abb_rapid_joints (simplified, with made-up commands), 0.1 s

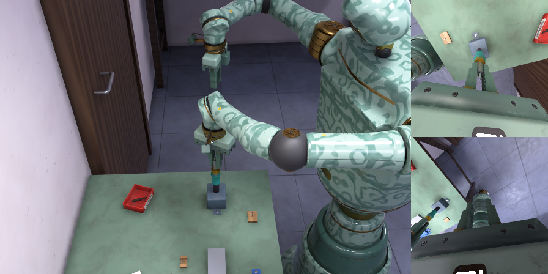R joints 107 82 -93 122 -125 118 -144, 365 -385 1079, 0 -1 -100, -58 -81 1, 26. L joints 96 -13 -104 64 124 -93 148, 448 -127 974, 0 0 -100, 69 -72 0, 11. Torso joints 363. Base. Camera 714 791 1932, -19 -72 -67, -96 28 -4
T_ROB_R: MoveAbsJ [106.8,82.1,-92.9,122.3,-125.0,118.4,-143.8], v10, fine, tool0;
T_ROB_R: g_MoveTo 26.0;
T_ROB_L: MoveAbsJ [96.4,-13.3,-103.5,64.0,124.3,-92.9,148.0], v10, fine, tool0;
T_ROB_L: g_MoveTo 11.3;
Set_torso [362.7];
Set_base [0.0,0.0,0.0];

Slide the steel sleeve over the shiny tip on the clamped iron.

T_ROB_L: MoveAbsJ [96.2,-13.2,-103.7,64.3,123.6,-92.4,148.0], v40, fine, tool0;
T_ROB_L: g_MoveTo 30.3;
Set_base [0.0,0.1,0.0];
